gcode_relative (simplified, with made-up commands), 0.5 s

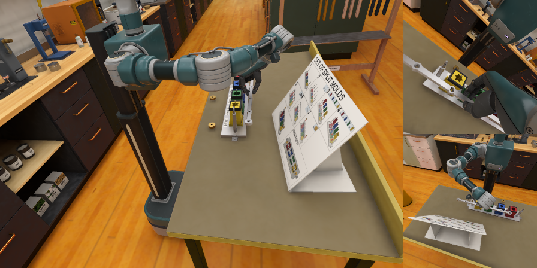R 480 17 996, 1 1 -100, -100 -4 -1, 8, tips 15 33 124, 24 56 126, 7 56 125, -10 43 56, -22 42 51. Base. Camera 551 -836 1481, -27 73 -62, 96 23 -14

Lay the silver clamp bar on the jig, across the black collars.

G91 G1 X-57.0 Y82.0 Z28.6 A-0.2 B0.5 C0.6 S0.0
